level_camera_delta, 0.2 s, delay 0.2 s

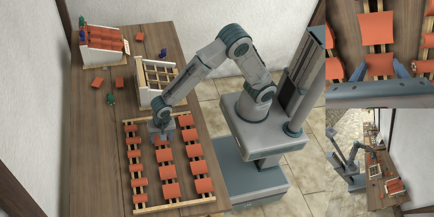R 0 1138 728, 0 100 -1, -98 0 -17, 65. Base. Camera 1169, 0 79 62, 100 -1 0

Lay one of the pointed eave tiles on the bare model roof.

R510473530500500501489 B500500500
